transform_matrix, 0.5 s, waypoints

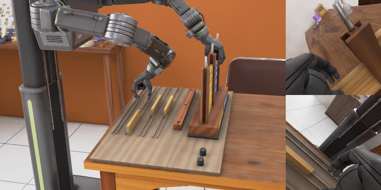R 372 -38 858, 6 0 -100, -100 -3 -6, 30, tips 13 18 105, 21 60 106, 5 61 105, -8 34 56, -18 33 50. L 633 101 971, 2 -2 -100, -100 2 -2, 21, tips 13 -23 105, 21 -56 105, 5 -56 106, -9 -35 48, -19 -35 44. Base. Camera 828 -1475 1479, -28 88 -38, 96 29 -3
right matrix: 0.033 -0.997 0.065 0.372 -0.999 -0.033 0.000 -0.038 0.002 -0.065 -0.998 0.858; gripper: 0.030; thumb: 0.013 0.018 0.105; index: 0.021 0.060 0.106; middle: 0.005 0.061 0.105; ring: -0.008 0.034 0.056; little: -0.018 0.033 0.050
left matrix: -0.022 -1.000 0.019 0.633 -1.000 0.022 -0.016 0.101 0.015 -0.019 -1.000 0.971; gripper: 0.021; thumb: 0.013 -0.023 0.105; index: 0.021 -0.056 0.105; middle: 0.005 -0.056 0.106; ring: -0.009 -0.035 0.048; little: -0.019 -0.035 0.044
base: 0.000 0.000 0.000

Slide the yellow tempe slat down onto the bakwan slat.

right matrix: 0.022 -0.998 0.065 0.406 -1.000 -0.022 0.000 0.027 0.002 -0.065 -0.998 0.836; index: 0.021 0.061 0.106; middle: 0.005 0.060 0.105; little: -0.017 0.032 0.050
left matrix: -0.365 -0.930 0.032 0.575 -0.931 0.365 -0.015 0.117 0.002 -0.035 -0.999 1.002; gripper: 0.031; thumb: 0.013 -0.017 0.105; index: 0.020 -0.061 0.105; middle: 0.005 -0.061 0.106; ring: -0.009 -0.034 0.054; little: -0.017 -0.033 0.049
